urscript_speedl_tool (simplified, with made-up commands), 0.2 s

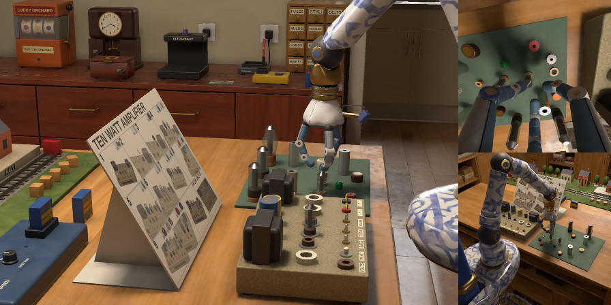R 211 502 1551, -1 100 -1, -76 -1 -65, 30, tips 0 -24 146, 20 12 146, -20 12 146. Base. Camera 594, 0 30 96, 100 0 0

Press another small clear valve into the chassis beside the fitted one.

speedl(in_tool([-0.034, -0.045, 0.011, 0.01, 0.01, -0.03]), a=5)
rq_move(200)
set_thumb([0.000, 0.000, 0.000])
set_index([0.000, 0.000, 0.000])
set_middle([0.000, 0.000, 0.000])
set_base([0.000, 0.000, 0.00])
